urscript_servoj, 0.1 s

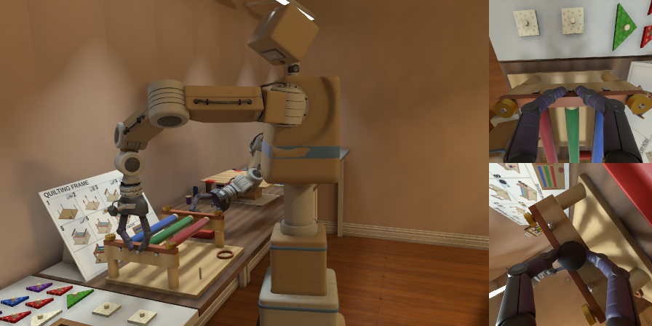R joints 39 34 -105 103 33 -14 -107, 366 -13 111, 58 76 -29, -56 12 -82, 36, tips 0 -25 144, 0 28 145. L joints 98 33 -123 82 -63 10 -53, 438 326 129, 0 1 -100, 98 -21 0, 14, tips 0 16 146, 0 -14 146. Torso joints 587. Base. Camera -51 1306 548, 17 -97 -18, -98 -17 -3
servoj([0.6780, 0.5949, -1.8393, 1.7894, 0.5689, -0.2459, -1.8692]) # right
rq_move(183) # right
set_thumb([0.000, -0.025, 0.144]) # right
set_index([0.000, 0.028, 0.145]) # right
servoj([1.7124, 0.5840, -2.1412, 1.4317, -1.0973, 0.1750, -0.9281]) # left
rq_move(226) # left
set_thumb([0.000, 0.016, 0.146]) # left
set_index([0.000, -0.014, 0.146]) # left
set_torso([0.587])
set_base([0.000, 0.000, 0.0000])

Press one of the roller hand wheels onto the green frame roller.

servoj([0.6748, 0.5993, -1.8376, 1.7875, 0.5710, -0.2310, -1.8678]) # right
rq_move(211) # right
set_thumb([0.000, -0.013, 0.140]) # right
set_index([0.000, 0.009, 0.140]) # right
servoj([1.7146, 0.6002, -2.1414, 1.4303, -1.0890, 0.1789, -0.9440]) # left
rq_move(218) # left
set_thumb([0.000, 0.017, 0.146]) # left
set_index([0.000, -0.018, 0.147]) # left
set_base([0.000, 0.000, 0.0002])
